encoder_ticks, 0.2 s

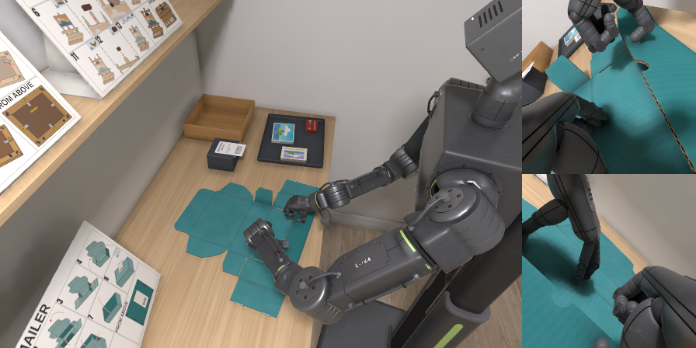R joints 5 20 -50 104 -24 -59 58, 433 -48 844, 23 2 -97, 97 9 23, 9, tips 12 14 90, 18 35 54, 5 37 62, -8 34 56, -17 32 50. L joints 42 27 -74 72 79 -39 -46, 485 51 813, 1 -2 -100, -27 96 -2, 81, tips 13 7 103, 18 -89 104, 4 -90 105, -11 -90 102, -24 -88 86. Torso joints 849. Base. Camera 252 688 1763, 27 -68 -69, -93 -38 1
2104,2280,1476,3227,1774,1382,2708,9,12,14,90,18,35,54,5,37,62,-8,34,56,-17,32,50,2523,2359,1211,2870,2949,1602,1526,81,13,7,103,18,-89,104,4,-90,105,-11,-90,102,-24,-88,86,849,0,0,2048

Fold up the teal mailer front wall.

2095,2297,1466,3277,1768,1349,2710,11,13,12,91,18,35,54,5,37,62,-8,34,56,-18,32,50,2523,2353,1206,2858,2949,1594,1522,69,16,7,103,18,-89,104,6,-80,107,-11,-90,102,-24,-88,86,848,0,0,2048
